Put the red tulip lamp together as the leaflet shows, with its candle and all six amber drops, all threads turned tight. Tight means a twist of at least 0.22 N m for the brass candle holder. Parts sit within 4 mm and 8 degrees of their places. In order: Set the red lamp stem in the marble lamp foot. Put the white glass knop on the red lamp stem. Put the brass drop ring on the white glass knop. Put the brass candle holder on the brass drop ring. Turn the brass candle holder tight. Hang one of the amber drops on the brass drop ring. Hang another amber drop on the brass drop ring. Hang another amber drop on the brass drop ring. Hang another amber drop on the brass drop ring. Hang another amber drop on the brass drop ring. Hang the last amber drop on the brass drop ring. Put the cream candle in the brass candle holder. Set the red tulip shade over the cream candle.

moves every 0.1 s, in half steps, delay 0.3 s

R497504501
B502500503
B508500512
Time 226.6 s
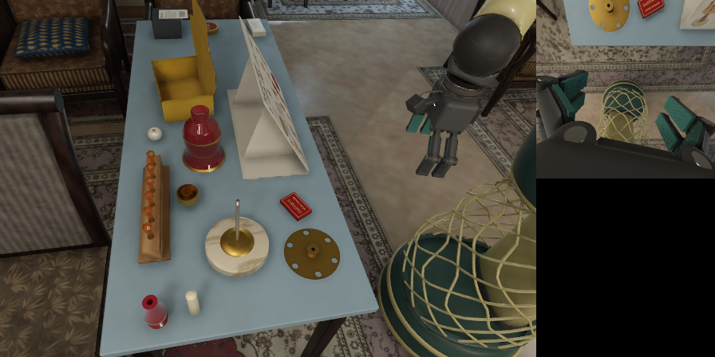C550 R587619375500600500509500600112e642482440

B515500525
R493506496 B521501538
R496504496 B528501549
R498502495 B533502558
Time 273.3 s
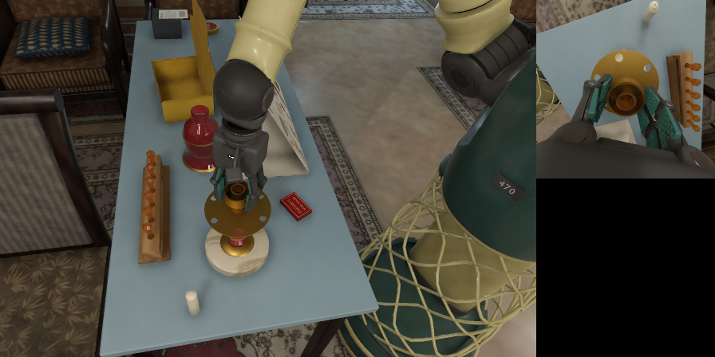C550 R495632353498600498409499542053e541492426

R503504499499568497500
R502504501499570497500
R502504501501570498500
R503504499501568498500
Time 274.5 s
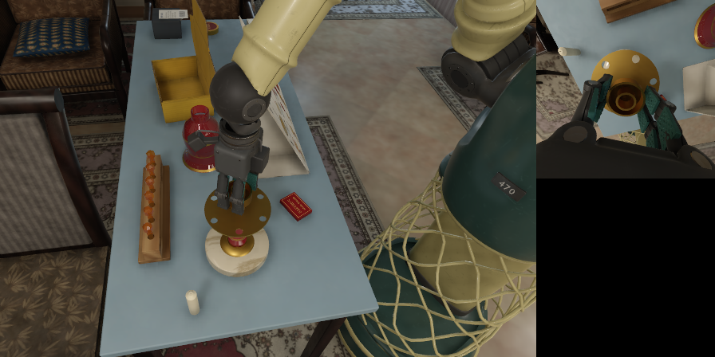C550 R495632353499600501542499591053e561483389

R504504500501568498500
R504504500501570498500
R504504500501570498500
R504504500501568498500
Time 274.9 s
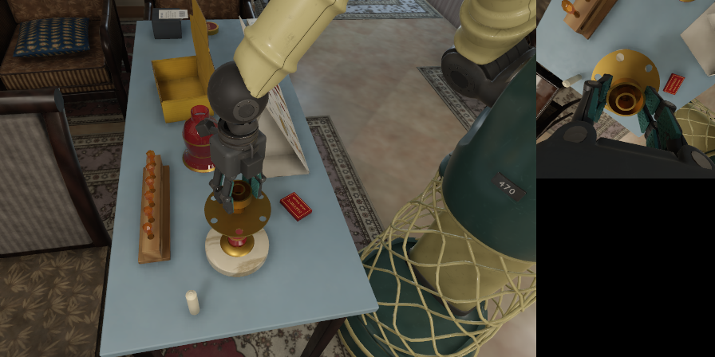C550 R495632353501600500581499559053e567484378

R505504498502568496500
R505506498502570496500
R505506498501568498500
R505504498499562497500e519514467
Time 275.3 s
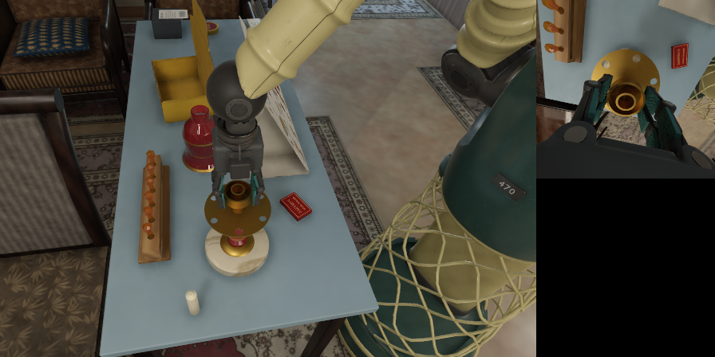C550 R495632353501600499599499510053e572486367

R505504498499552497500e510506485
R505504498499530497500
hold
hold
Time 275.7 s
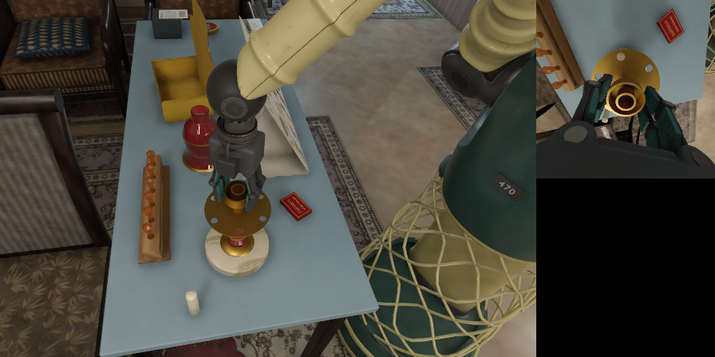C550 R495632353501600499593498463053e577490357

R500500500500500500500
hold
hold
hold
R500502500500500500500
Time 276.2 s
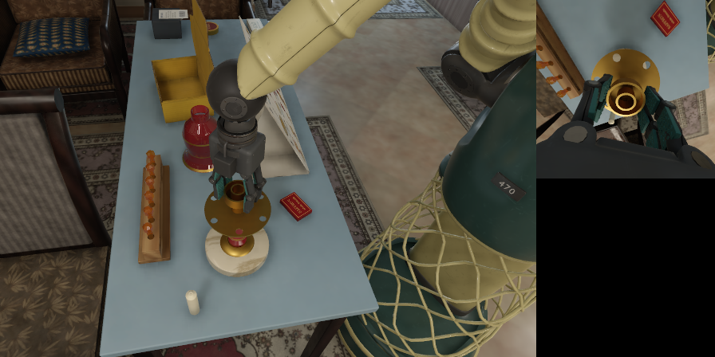C550 R495632353501600498589498454053e578490356

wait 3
R500502500500500500513
R503504499
R505504498499498497500e497492516
Re493490519
R500504500
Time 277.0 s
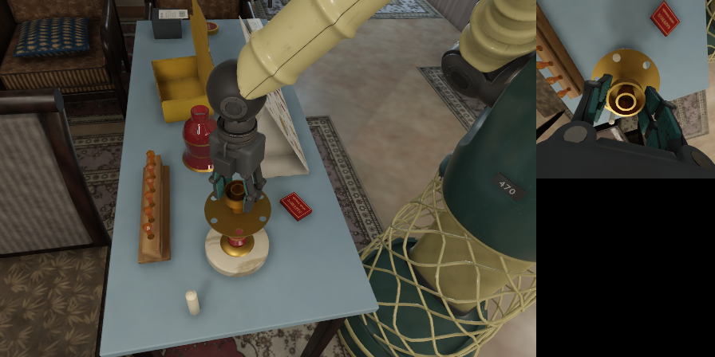C550 R495632353501600498589498454057e578490356

R500504500500484500500e490488529
R501504498500462500500
R499502502497434501500
R499502502497410501500e466476579
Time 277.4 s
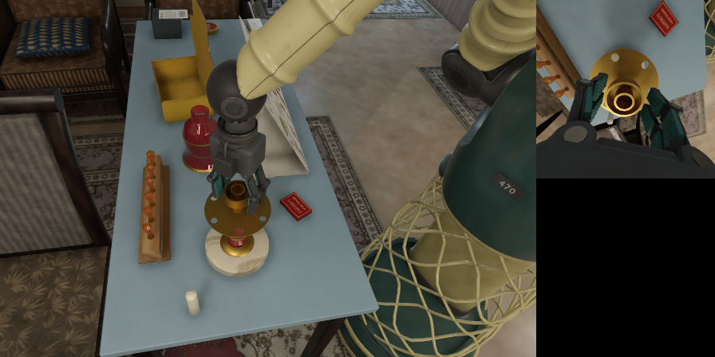C550 R495632352502600498589497455066e576489358

R500502500497396501500
R498500499497394501500
R500502500497394501500
R501502498497394501500
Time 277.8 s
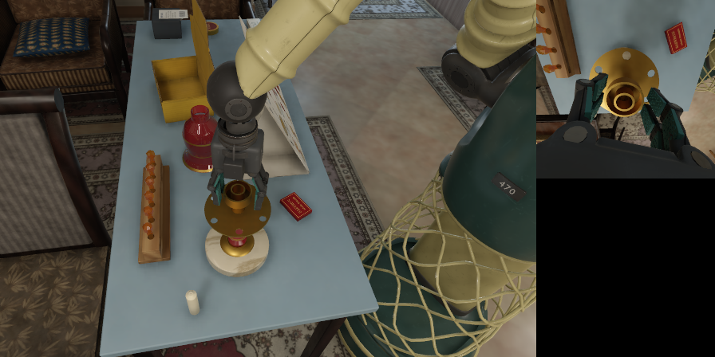C550 R495633352502600498600498499066e570486371

R500502500497394501500e458496589
R500500500497394501500
R500502500497396501500
R500502500497396501500
